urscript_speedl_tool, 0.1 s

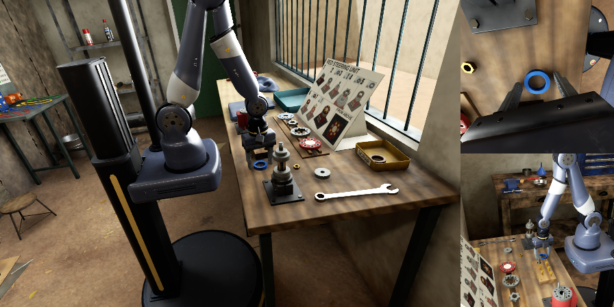R 51 474 760, -1 100 0, -97 -1 -26, 68. Base. Camera 491, -6 48 87, 99 12 0

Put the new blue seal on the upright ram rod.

speedl(in_tool([0.002, 0.005, 0.004, 0.00, 0.00, 0.00]), a=5)
rq_move(165)
set_base([0.000, 0.000, 0.00])
